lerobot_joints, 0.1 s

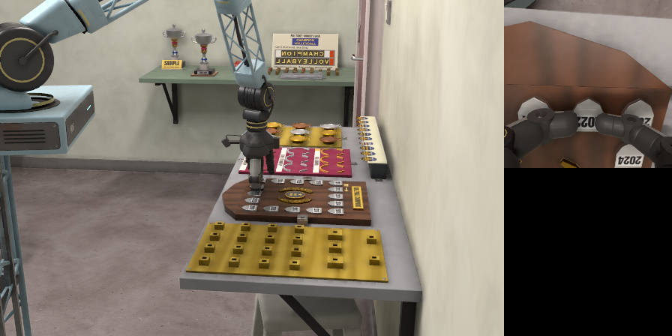R joints -25 57 13 101 -24 22 -25, 602 384 19, 1 5 -100, 19 98 5, 16, tips 0 -22 155, 30 119 162, 0 18 158, -30 116 164. Torso joints 588. Base. Camera 469 -1408 651, 6 95 -30, 100 -7 0
{"j1.pos": -24.7, "j2.pos": 57.0, "j3.pos": 12.8, "j4.pos": 101.4, "j5.pos": -23.9, "j6.pos": 21.8, "j7.pos": -25.4, "grip.pos": 11, "thumb_x.pos": 0.0, "thumb_y.pos": -22.2, "thumb_z.pos": 154.9, "index_x.pos": 30.3, "index_y.pos": 119.4, "index_z.pos": 161.6, "middle_x.pos": 0.0, "middle_y.pos": 17.6, "middle_z.pos": 158.0, "ring_x.pos": -30.3, "ring_y.pos": 116.2, "ring_z.pos": 164.3, "t1.pos": 587.8, "forward.pos": 0.0, "left.pos": 0.0, "turn_left.pos": 0.0}

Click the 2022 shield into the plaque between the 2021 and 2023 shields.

{"j1.pos": -24.1, "j2.pos": 56.4, "j3.pos": 13.4, "j4.pos": 101.7, "j5.pos": -23.8, "j6.pos": 22.3, "j7.pos": -25.9, "grip.pos": 42, "thumb_x.pos": 0.0, "thumb_y.pos": -45.5, "thumb_z.pos": 170.9, "index_x.pos": 30.3, "index_y.pos": 124.4, "index_z.pos": 157.3, "middle_x.pos": 0.0, "middle_y.pos": 45.6, "middle_z.pos": 174.0, "ring_x.pos": -30.3, "ring_y.pos": 124.4, "ring_z.pos": 157.2, "t1.pos": 586.8, "forward.pos": 0.0, "left.pos": 0.0, "turn_left.pos": 0.0}
